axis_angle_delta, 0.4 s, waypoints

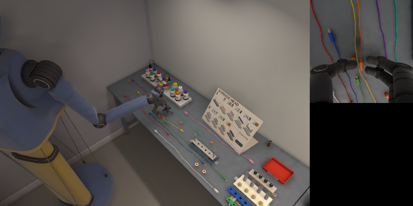R 494 -750 38, 1 0 -100, 55 -84 0, 19, tips 0 -21 158, 15 20 160, -15 20 160. Base. Camera -709 -1126 1402, 67 24 -70, 23 -97 -10

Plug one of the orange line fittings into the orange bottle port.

position: -0.4 -0.2 -3.1; rotation: -0.05 -0.07 1.00 4.3; gripper: 1.9; thumb: 0.0 0.0 0.0; index: 0.0 0.0 0.0; middle: 0.0 0.0 0.0
base: 0.0 0.0 0.0
